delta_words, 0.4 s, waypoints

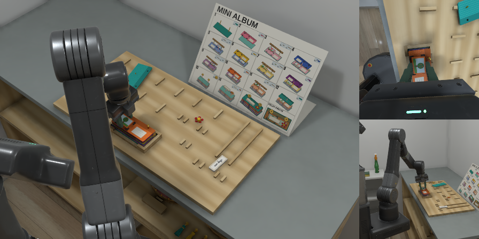R -179 1069 986, 1 98 19, 63 -15 76, 33. Camera 1145, 0 74 68, 100 0 0

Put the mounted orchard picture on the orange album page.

R down 3 near 2 tipnear 4 tipright 3 close 5
